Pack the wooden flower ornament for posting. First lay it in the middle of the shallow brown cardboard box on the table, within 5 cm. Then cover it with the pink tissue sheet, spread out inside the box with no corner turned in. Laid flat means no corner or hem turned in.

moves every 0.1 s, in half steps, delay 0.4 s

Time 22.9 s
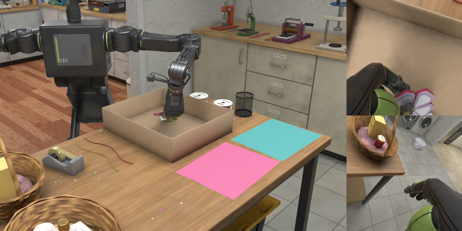C523 R312611593500600501500501400096t515488623i521606624m504606625r487607622l472604602e257591664 L494648607478564573494424565005t516466624i524446626m505446624r487448622l473448609e520590660

L496528495496496492500t500502500i497496500r500492500l500493500
L497516498
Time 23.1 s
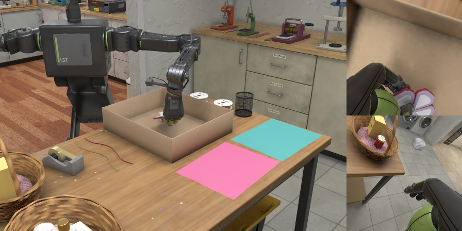C523 R312611593500600501500501400096t515488623i521606624m504606625r487607622l472604602e257590664 L494652605479566572491425566006t516467624i525445626m505446624r487448622l473448609e520591658

L500504500
hold
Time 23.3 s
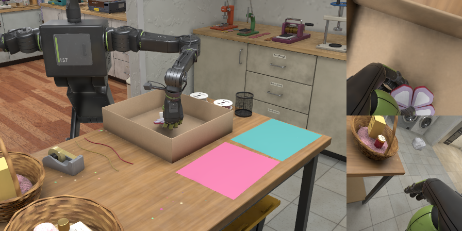C523 R312611593500600501500501400096t515488623i521606624m504606625r487607622l472604602e257590664 L494655604480567571488426566020t516473624i525436625m505439624r487440622l472438610e520591657

hold
hold
